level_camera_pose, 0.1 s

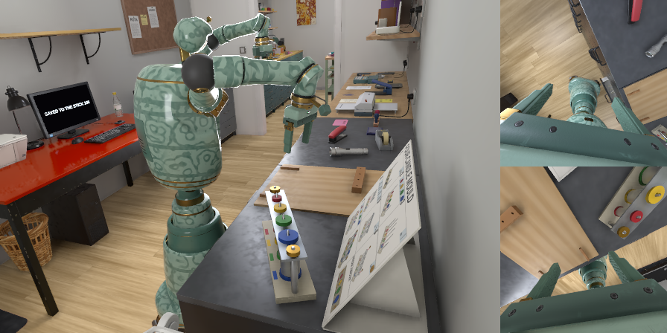R 113 336 958, -14 98 10, -64 -1 -76, 90. L 49 201 1635, 0 100 0, 44 0 -90, 110. Base. Camera 569, -3 38 92, 100 8 0
R528584490486598510436499424090 L512550659500600500544500410110 B500500500

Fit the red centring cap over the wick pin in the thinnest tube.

done
